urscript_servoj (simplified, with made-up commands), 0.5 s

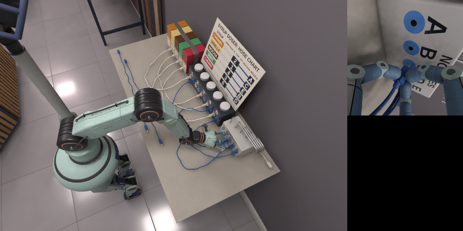R joints 17 55 100 6 -47 18, 680 -229 53, 86 -34 -39, 22 -44 87, 11, tips 0 -16 133, 8 5 130, -14 9 133. Torso joints 316. Base. Camera 247 -498 1086, 19 45 -87, 92 -40 -1
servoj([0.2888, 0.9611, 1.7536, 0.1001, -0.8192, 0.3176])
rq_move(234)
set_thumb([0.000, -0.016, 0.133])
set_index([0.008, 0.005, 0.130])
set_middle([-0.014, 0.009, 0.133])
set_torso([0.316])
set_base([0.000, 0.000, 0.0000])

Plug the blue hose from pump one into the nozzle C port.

servoj([0.3014, 0.9798, 1.7417, 0.0371, -0.8595, 0.3544])
rq_move(255)
set_thumb([0.000, -0.009, 0.129])
set_index([0.004, 0.002, 0.126])
set_middle([-0.004, 0.002, 0.127])
